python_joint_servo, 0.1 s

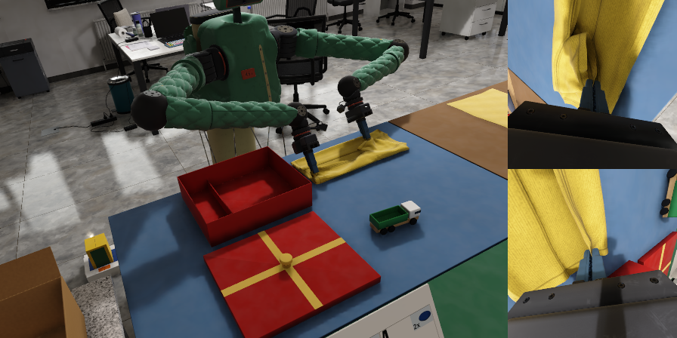R joints 100 49 -113 129 -131 78 12, 693 -188 29, 56 -13 -82, 80 -18 57, 2. L joints 76 50 -85 131 -135 78 -19, 677 122 33, 56 -13 -82, -80 18 -57, 2. Torso joints 566. Camera 1487 -993 761, -70 48 -53, 62 78 -10
right.servo_j([1.748, 0.850, -1.979, 2.258, -2.284, 1.367, 0.209])
right.gripper.move(0.002)
left.servo_j([1.321, 0.876, -1.491, 2.290, -2.348, 1.369, -0.332])
left.gripper.move(0.002)
torso.move(0.566)

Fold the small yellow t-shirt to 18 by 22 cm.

right.servo_j([1.746, 0.849, -1.980, 2.265, -2.296, 1.372, 0.217])
right.gripper.move(0.000)
left.servo_j([1.319, 0.879, -1.491, 2.298, -2.359, 1.369, -0.328])
left.gripper.move(0.000)
